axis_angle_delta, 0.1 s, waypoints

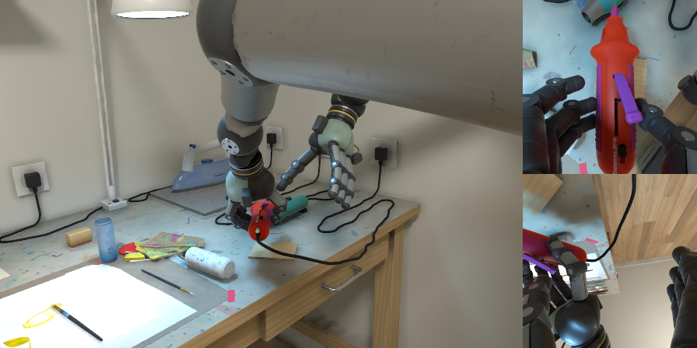R 641 -131 176, -1 65 -76, -100 6 6, 126, tips 0 -75 145, 23 74 147, 0 74 147, -23 74 147. L 745 -87 107, 31 -42 -85, -80 -59 0, 35, tips 0 33 146, 23 -35 147, 0 -20 144, -23 -18 143. Camera 164 460 420, 69 -67 -27, -70 -71 -4

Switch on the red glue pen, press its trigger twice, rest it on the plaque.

right position: 0.9 1.1 -0.7; rotation: -0.90 -0.12 -0.43 0.4
left position: -0.4 -2.1 0.0; rotation: -0.05 -0.05 -1.00 7.4; gripper: 2.1; thumb: 0.0 -2.7 -0.9; index: 0.0 0.0 0.0; middle: 0.0 1.9 -0.7; ring: 0.0 1.8 -0.8
